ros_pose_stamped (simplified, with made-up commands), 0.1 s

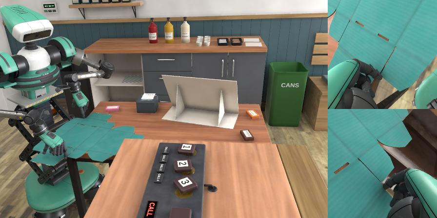R 514 -305 20, -19 -8 -98, 89 40 -20, 66, tips 15 -12 123, 16 95 126, 6 43 74, -10 40 66, -21 39 60. L 274 70 35, -42 16 -89, -89 11 44, 67, tips 15 12 123, 17 -96 126, 6 -44 74, -10 -40 66, -21 -39 60. Base. Camera 1643 -1019 814, -51 75 -43, 84 54 -5
right_pose: {position: {x: 0.5144, y: -0.3051, z: 0.0202}, orientation: {x: -0.539, y: -0.836, z: 0.084, w: 0.057}}
right_gripper: {position: 0.0662}
right_thumb: {thumb_x: 0.0151, thumb_y: -0.0122, thumb_z: 0.1230}
right_index: {index_x: 0.0163, index_y: 0.0946, index_z: 0.1261}
right_middle: {middle_x: 0.0060, middle_y: 0.0433, middle_z: 0.0741}
right_ring: {ring_x: -0.0099, ring_y: 0.0398, ring_z: 0.0664}
right_little: {little_x: -0.0213, little_y: 0.0387, little_z: 0.0601}
left_pose: {position: {x: 0.2742, y: 0.0700, z: 0.0350}, orientation: {x: 0.636, y: -0.737, z: -0.202, w: 0.111}}
left_gripper: {position: 0.0669}
left_thumb: {thumb_x: 0.0151, thumb_y: 0.0122, thumb_z: 0.1230}
left_index: {index_x: 0.0166, index_y: -0.0956, index_z: 0.1260}
left_middle: {middle_x: 0.0060, middle_y: -0.0438, middle_z: 0.0743}
left_ring: {ring_x: -0.0099, ring_y: -0.0403, ring_z: 0.0663}
left_little: {little_x: -0.0214, little_y: -0.0389, little_z: 0.0596}
base: {forward: 0.0000, left: 0.0000, turn_left: 0.000}

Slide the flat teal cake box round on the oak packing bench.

right_pose: {position: {x: 0.5129, y: -0.3037, z: 0.0191}, orientation: {x: -0.537, y: -0.837, z: 0.085, w: 0.059}}
right_gripper: {position: 0.0659}
right_thumb: {thumb_x: 0.0149, thumb_y: -0.0120, thumb_z: 0.1231}
right_index: {index_x: 0.0173, index_y: 0.0947, index_z: 0.1261}
right_middle: {middle_x: 0.0060, middle_y: 0.0433, middle_z: 0.0740}
right_ring: {ring_x: -0.0099, ring_y: 0.0399, ring_z: 0.0662}
right_little: {little_x: -0.0210, little_y: 0.0387, little_z: 0.0600}
left_pose: {position: {x: 0.2735, y: 0.0695, z: 0.0322}, orientation: {x: 0.631, y: -0.738, z: -0.206, w: 0.117}}
left_gripper: {position: 0.0665}
left_thumb: {thumb_x: 0.0151, thumb_y: 0.0120, thumb_z: 0.1231}
left_index: {index_x: 0.0186, index_y: -0.0951, index_z: 0.1266}
left_middle: {middle_x: 0.0060, middle_y: -0.0431, middle_z: 0.0746}
left_ring: {ring_x: -0.0099, ring_y: -0.0403, ring_z: 0.0661}
left_little: {little_x: -0.0215, little_y: -0.0393, little_z: 0.0595}
